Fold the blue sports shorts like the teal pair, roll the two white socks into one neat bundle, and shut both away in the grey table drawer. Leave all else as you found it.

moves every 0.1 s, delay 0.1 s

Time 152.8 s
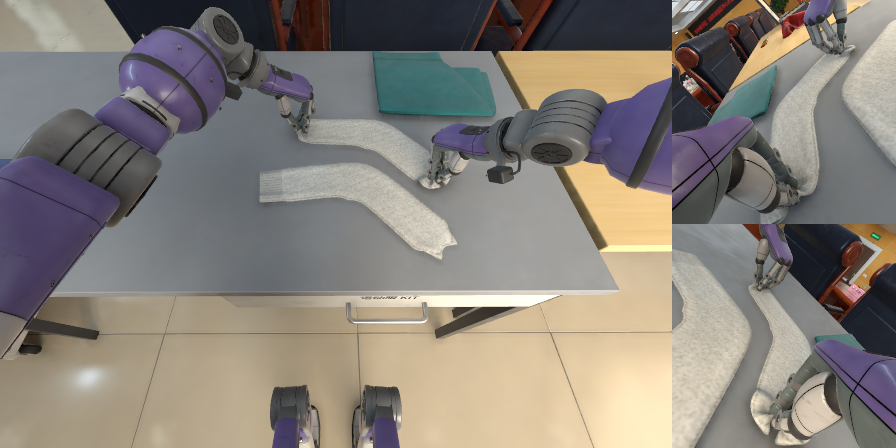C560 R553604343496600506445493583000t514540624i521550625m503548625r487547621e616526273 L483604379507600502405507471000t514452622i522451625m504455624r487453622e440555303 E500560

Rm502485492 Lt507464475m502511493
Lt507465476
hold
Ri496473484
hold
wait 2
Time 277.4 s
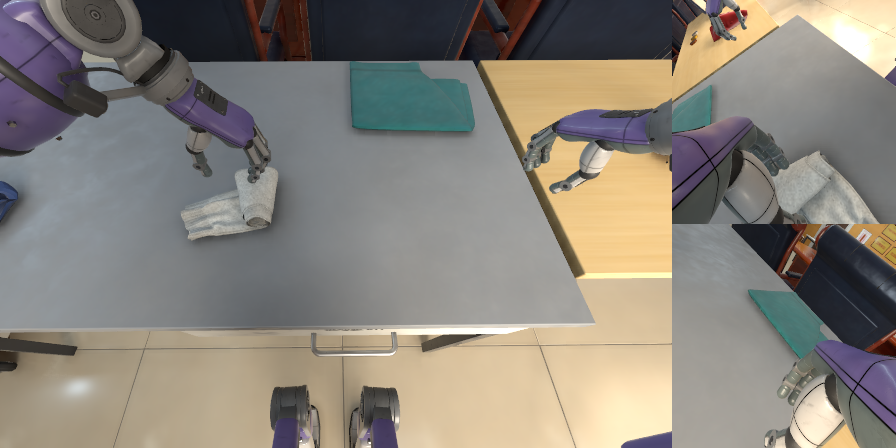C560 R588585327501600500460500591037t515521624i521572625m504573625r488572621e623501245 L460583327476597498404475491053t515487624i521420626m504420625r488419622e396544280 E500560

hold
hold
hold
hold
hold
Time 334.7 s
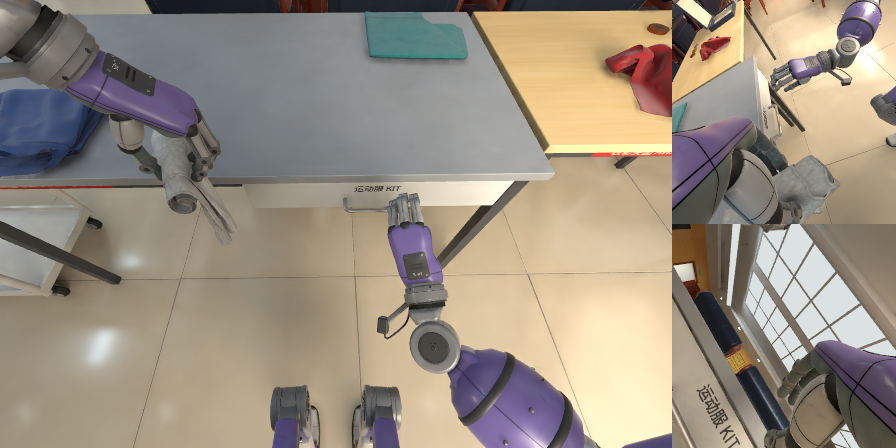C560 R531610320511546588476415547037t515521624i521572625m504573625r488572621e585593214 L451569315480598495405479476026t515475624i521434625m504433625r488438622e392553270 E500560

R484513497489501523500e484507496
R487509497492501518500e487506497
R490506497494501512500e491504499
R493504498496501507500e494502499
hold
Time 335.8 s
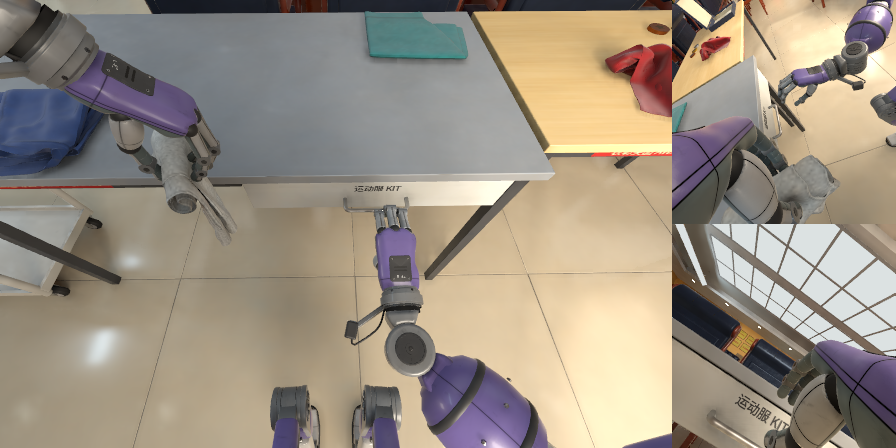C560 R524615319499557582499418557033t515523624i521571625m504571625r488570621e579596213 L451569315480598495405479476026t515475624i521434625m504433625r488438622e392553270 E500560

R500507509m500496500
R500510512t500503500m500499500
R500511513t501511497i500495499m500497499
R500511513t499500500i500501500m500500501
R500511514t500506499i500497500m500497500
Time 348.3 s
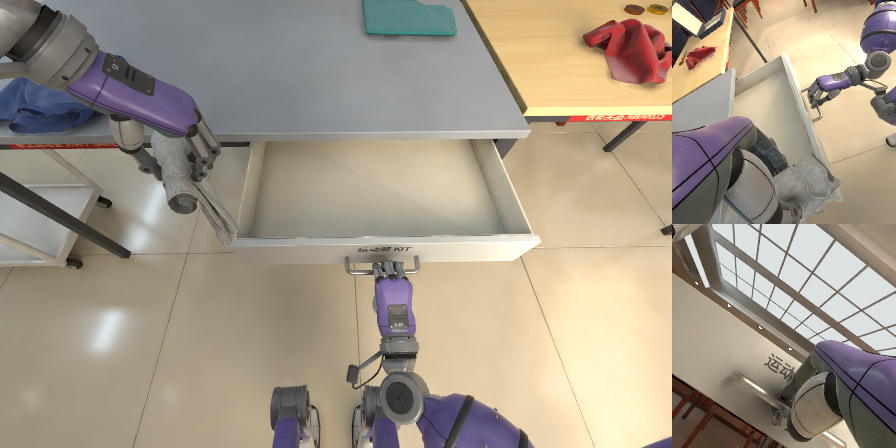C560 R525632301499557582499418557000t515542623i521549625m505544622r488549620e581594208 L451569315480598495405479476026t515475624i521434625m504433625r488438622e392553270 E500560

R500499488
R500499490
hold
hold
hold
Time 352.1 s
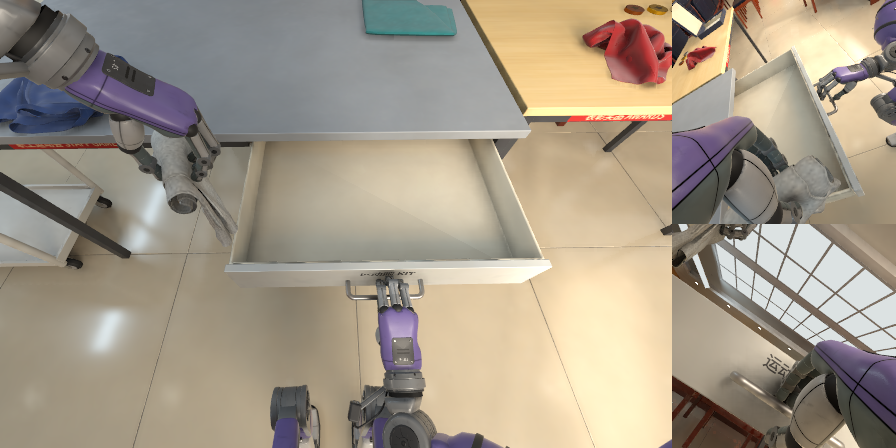C560 R525632291499557582499418557030t515524624i521569625m504569625r488569621e583590201 L451569315480598495405479476026t515475624i521434625m504433625r488438622e392553270 E500560

hold
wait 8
R501496493e505497499
R502492485
R508485482499500500500
R516479482497499500500
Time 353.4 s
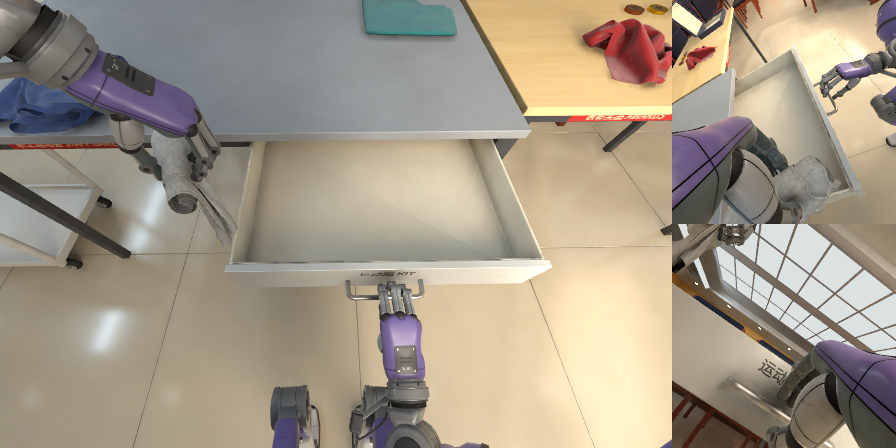C560 R527628285499558582499418558030t515524624i521569625m504569625r488569621e586587199 L451569315480598495405479476026t515475624i521434625m504433625r488438622e392553270 E500560

R527479490496499500500
R535482499495498500500
R538486503495498499500
R539487504495499499500e538468513
R539487505495499500500
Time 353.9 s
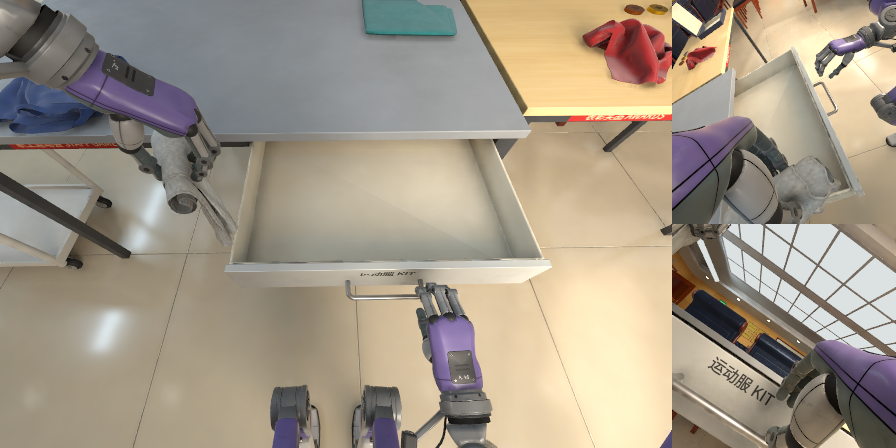C560 R545619283496565576496424565030t515524624i521569625m504569625r488569621e606571199 L451569315480598495405479476026t515475624i521434625m504433625r488438622e392553270 E500560

R539487506495499500500
R537485506494499499500
R536482507493498499500
R535479508492498499500
R532479510492498499500
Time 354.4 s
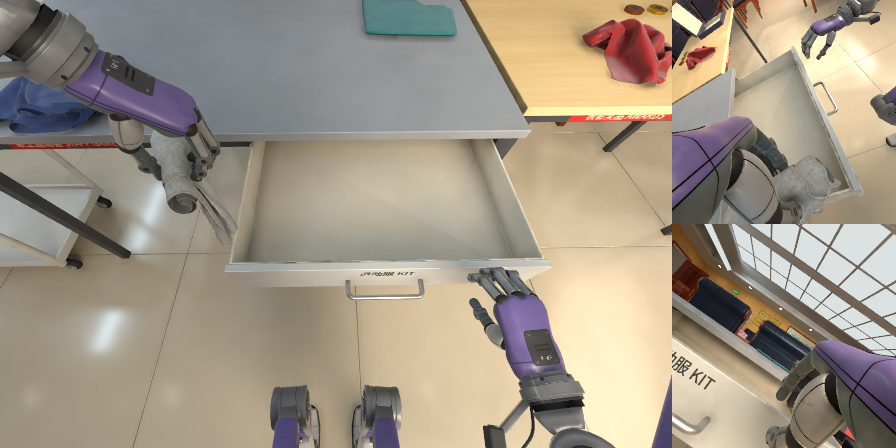C560 R565610287494575566493433574030t515524624i521569625m504569625r488569621e625543218 L451569315480598495405479476026t515475624i521434625m504433625r488438622e392553270 E500560

R529480512492498499500e512435582
R529480513492498499500
R531479516492499498500
R530478520492498498500
R528479525492498498500
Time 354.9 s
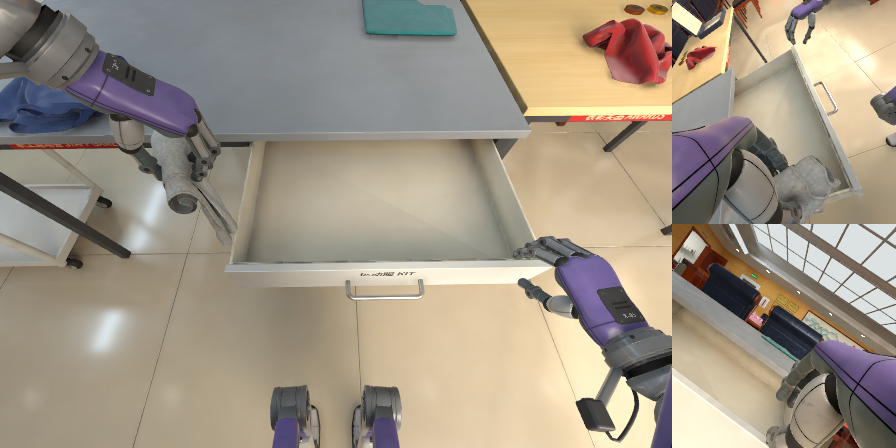C560 R581599294491584553488446584030t515524624i521569625m504569625r488569621e621507258 L451569315480598495405479476026t515475624i521434625m504433625r488438622e392553270 E500560

R524483530493499498500
R521484534493500498500
R517486536493499498500e480467503
R513490532495499498500e492479492
R508493524497499499500e501490487
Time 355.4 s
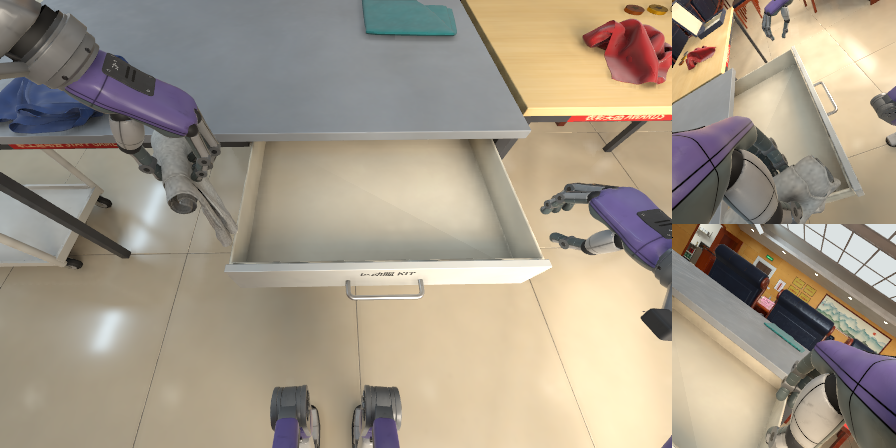C560 R591592311493591541485458589030t515524624i521569625m504569625r488569621e610486263 L451569315480598495405479476026t515475624i521434625m504433625r488438622e392553270 E500560

R504496513e502496491
Re501499496
R501500501
hold
R500500500
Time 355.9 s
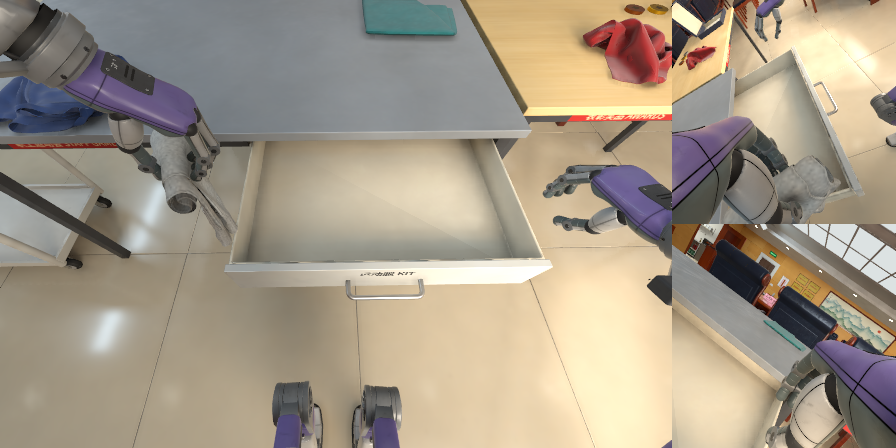C560 R592590315493591540484459590030t515524624i521569625m504569625r488569621e610485261 L451569315480598495405479476026t515475624i521434625m504433625r488438622e392553270 E500560

B501498499
B503494495
B505488490
B506482486
B507476483
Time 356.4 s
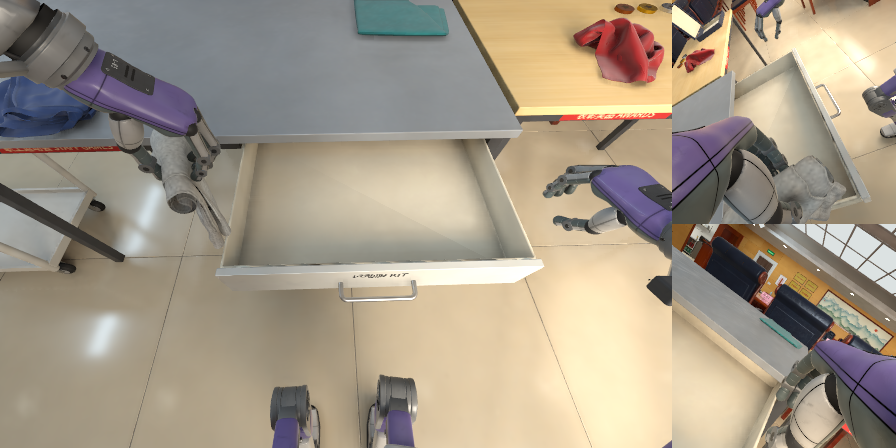C560 R592590314493591540484459590030t515524624i521569625m504569625r488569621e611485261 L451569315480598495405479476026t515475624i521434625m504433625r488438622e392553270 E500560

B509472479
B510469476
B511466474
B512466474
B512465473
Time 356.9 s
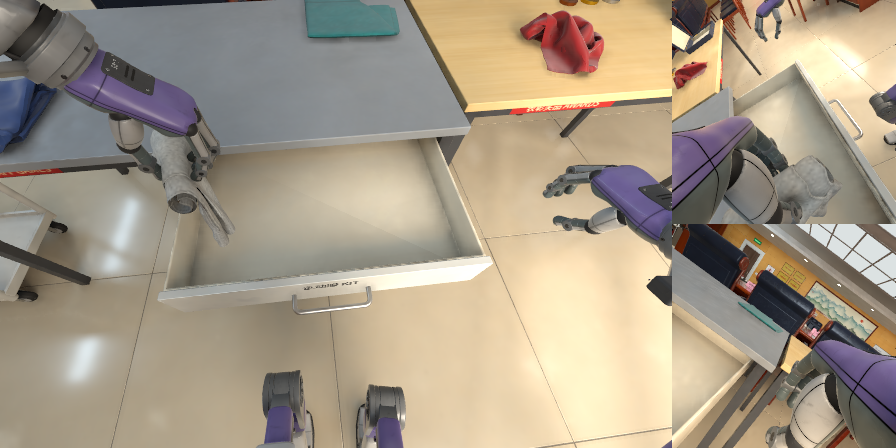C560 R592590314493591540484459590030t515524624i521569625m504569625r488569621e610485261 L451569315480598495405479476026t515475624i521434625m504433625r488438622e392553270 E500560

B511465472
B511467474
B511468476
B509471478
B508476481
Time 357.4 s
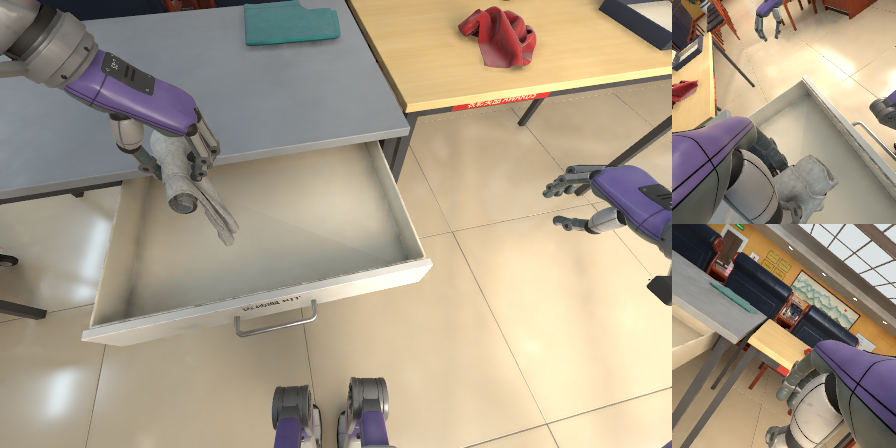C560 R592590314493591540484459590030t515524624i521569625m504569625r488569621e610485261 L451569315480598495405479476026t515475624i521434625m504433625r488438622e392553270 E500560

B506481485
B505486490
B503492494
hold
hold
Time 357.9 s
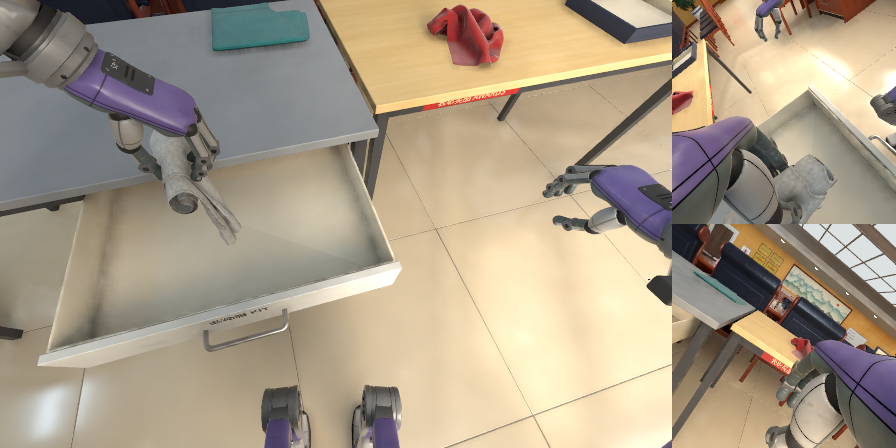C560 R592590314493591540484459590030t515524624i521569625m504569625r488569621e610485261 L451569315480598495405479476026t515475624i521434625m504433625r488438622e392553270 E500560

hold
hold
hold
hold
hold
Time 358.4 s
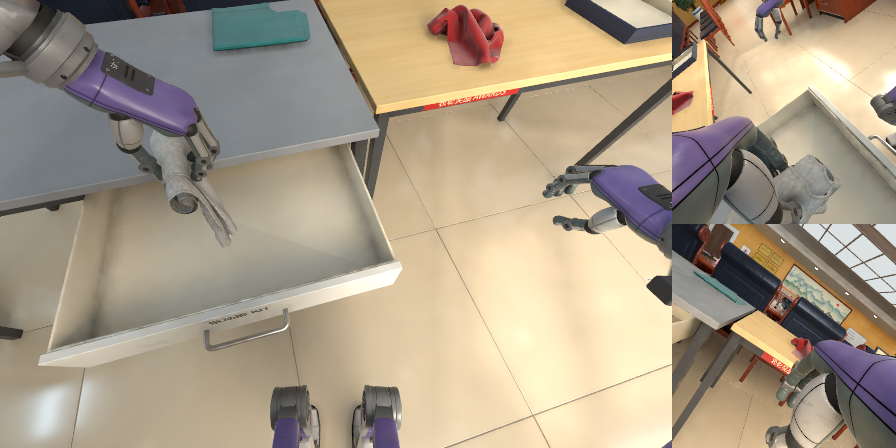C560 R592590314493591540484459590030t515524624i521569625m504569625r488569621e610485261 L451569315480598495405479476026t515475624i521434625m504433625r488438622e392553270 E500560

hold
hold
hold
hold
hold
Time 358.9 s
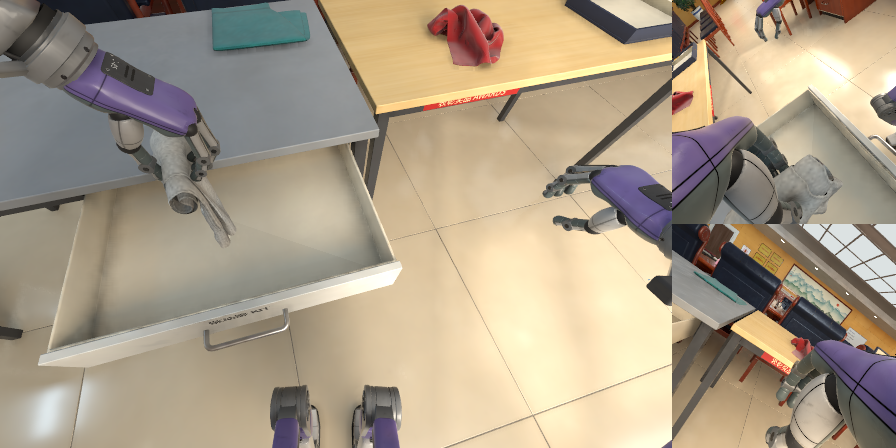C560 R592590314493591540484459590030t515524624i521569625m504569625r488569621e610485261 L451569315480598495405479476026t515475624i521434625m504433625r488438622e392553270 E500560

hold
hold
hold
hold
hold
L502504501
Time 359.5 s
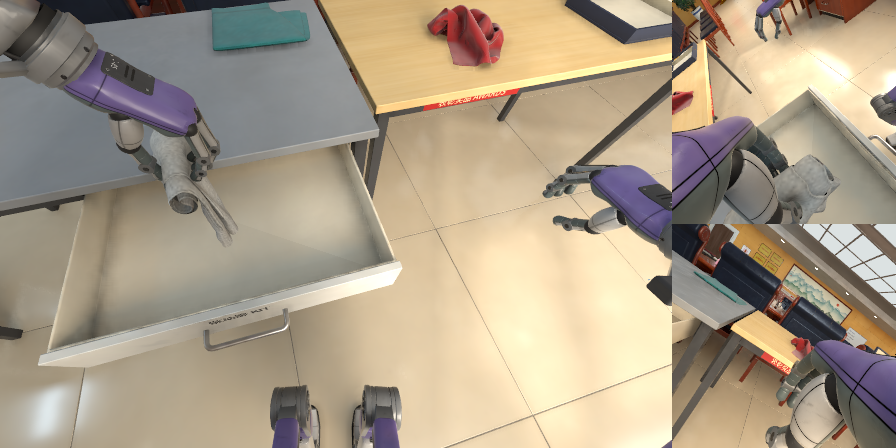C560 R592590314493591540484459590030t515524624i521569625m504569625r488569621e610485261 L451569315480598495405479476026t515475624i521434625m504433625r488438622e392553270 E500560

L504508502
L507513504
L509517505
L510518505
L510519505
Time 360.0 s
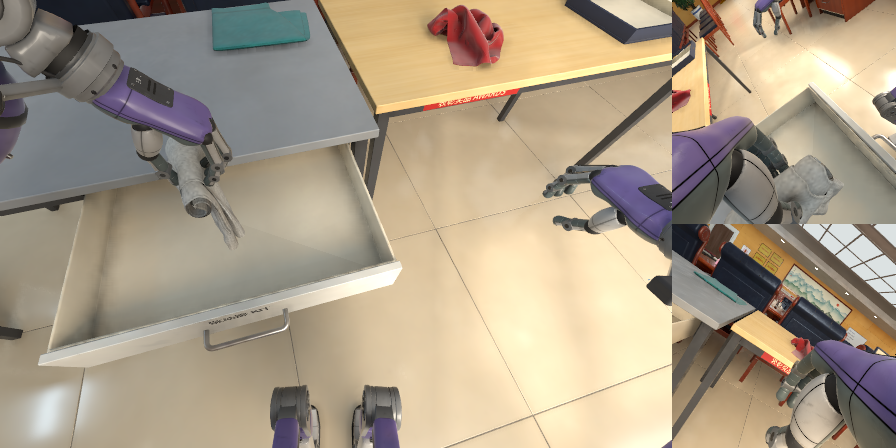C560 R592590314493591540484459590030t515524624i521569625m504569625r488569621e610485261 L454575317480598495405479476026t515475624i521434625m504433625r488438622e394557271 E500560

L510519505
L510519505
L510518506
L510518506i500499500
L511518505t500505501i500492501m500493501r500489500
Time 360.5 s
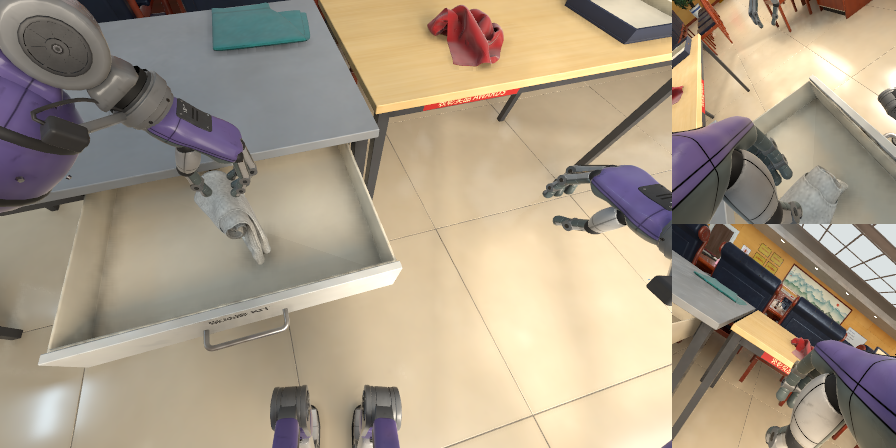C560 R592590314493591540484459590030t515524624i521569625m504569625r488569621e610485261 L460585320480598495405479476026t515475624i521435625m504433625r488439622e398562272 E500560

L511519505t500511501i500486501m500488501r500483500
L510519506t500512500i500487500m500487500r500485500
L510518506r500489500
L509518505
L510518505t500501500
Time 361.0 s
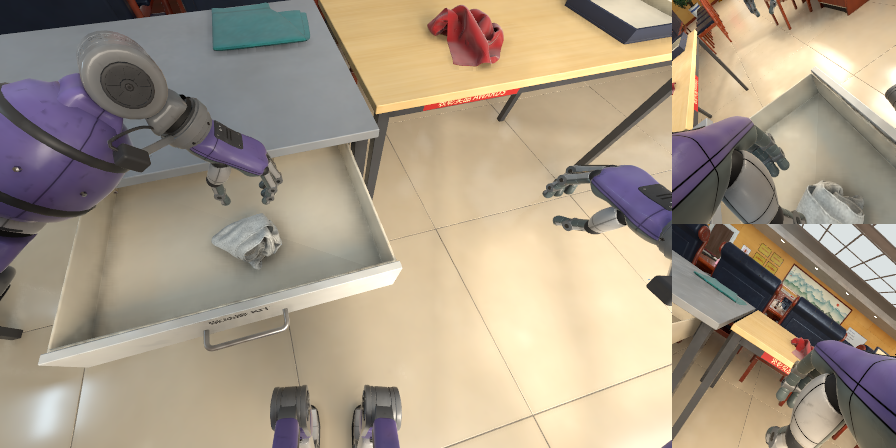C560 R592590314493591540484459590030t515524624i521569625m504569625r488569621e610485261 L465596323480598495405479476052t515487624i521420625m504419625r488420622e403567273 E500560

L511517506
L514516505
L517513505501499499500
L518510505501499498500
L519508505
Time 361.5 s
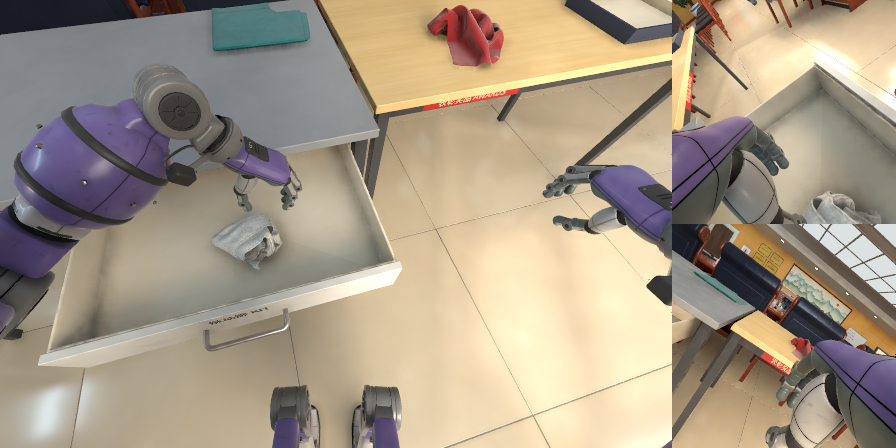C560 R592590314493591540484459590030t515524624i521569625m504569625r488569621e610485261 L473604326480598495405480475054t515487624i521419625m504419625r488418622e409572275 E500560

L520507505500501498500
L520507505
L520508505501500498500
L519508505502499497500
L518510504501500496500
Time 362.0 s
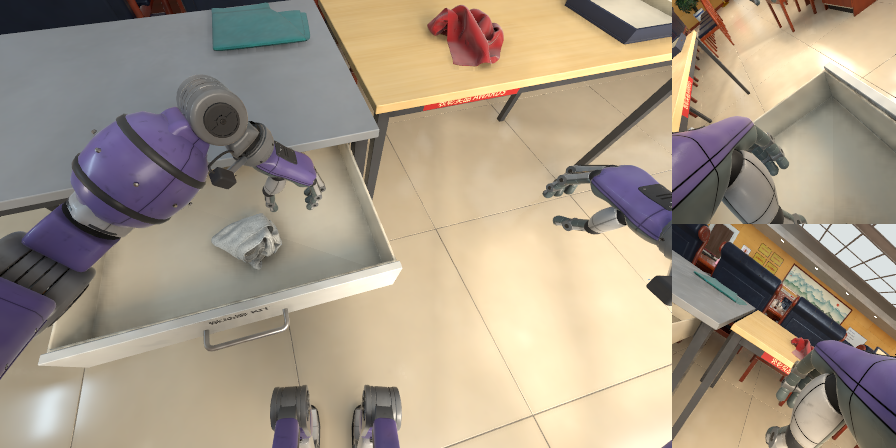C560 R592590314493591540484459590030t515524624i521569625m504569625r488569621e610485261 L484609329484599496405483475054t515487624i521419625m504419625r488418622e417575279 E500560

L518511504501500496500
L517511505502500495500
L517511505502500494500
L517511504502500492500
L516512504503500490500
